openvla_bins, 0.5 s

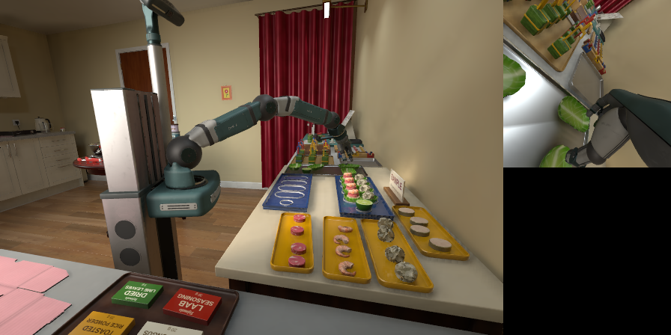R 475 -34 1208, 30 96 2, 61 -21 77, 46, tips 15 5 124, 15 89 125, 6 44 75. Base. Camera 314, -4 -97 -23

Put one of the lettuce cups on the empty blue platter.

123 131 114 163 178 172 122 128 128 128 128 128 128 128 128 128 128 128 128
